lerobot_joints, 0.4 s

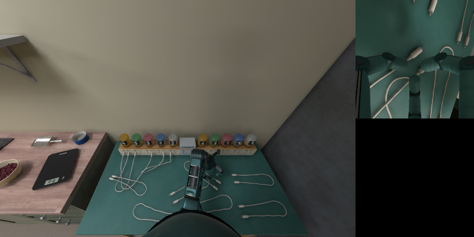R joints -3 11 98 -22 -80 156, 469 -101 51, -16 -57 -81, -94 -15 29, 23, tips 0 -20 137, 17 10 136, -17 10 136. Torso joints 720. Base. Head 17 43. Camera 109 25 801, 70 22 -68, 30 -96 0
{"j1.pos": -3.1, "j2.pos": 11.1, "j3.pos": 97.7, "j4.pos": -21.7, "j5.pos": -79.6, "j6.pos": 156.2, "grip.pos": 15, "thumb_x.pos": 0.0, "thumb_y.pos": -19.9, "thumb_z.pos": 137.0, "index_x.pos": 16.7, "index_y.pos": 9.7, "index_z.pos": 136.4, "middle_x.pos": -16.9, "middle_y.pos": 9.8, "middle_z.pos": 136.0, "t1.pos": 720.0, "forward.pos": 0.0, "left.pos": 0.0, "turn_left.pos": 0.0, "pan.pos": 17.2, "tilt.pos": 42.9}

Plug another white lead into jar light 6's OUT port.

{"j1.pos": -4.1, "j2.pos": 12.0, "j3.pos": 95.1, "j4.pos": -23.9, "j5.pos": -79.6, "j6.pos": 160.9, "grip.pos": 15, "thumb_x.pos": 0.0, "thumb_y.pos": -19.9, "thumb_z.pos": 137.0, "index_x.pos": 16.9, "index_y.pos": 10.0, "index_z.pos": 136.5, "middle_x.pos": -17.3, "middle_y.pos": 9.5, "middle_z.pos": 135.9, "t1.pos": 720.0, "forward.pos": 0.0, "left.pos": 0.0, "turn_left.pos": 0.0, "pan.pos": 17.1, "tilt.pos": 42.9}
